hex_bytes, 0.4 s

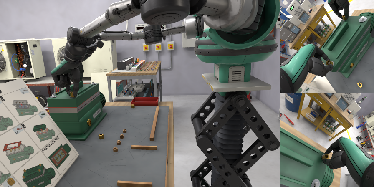R -312 179 924, 1 100 0, -98 1 19, 2, tips 11 34 124, 16 59 125, 7 44 66, -9 41 58, -21 40 53. L -265 180 711, 0 100 0, 84 0 -54, 3, tips 18 -33 124, 16 -58 125, 6 -44 65, -9 -41 58, -21 -41 52. Base. Camera 374, -2 27 96, 100 6 0

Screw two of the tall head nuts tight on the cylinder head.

8057F78007F0810AE7FFF8127FE7F680080080080180E7E87F480A7EE7FA8117E980B7FF8007FC7FBAFCFFF7FD80E8008008008008017F27EF7F57EC7F0800800800800800800
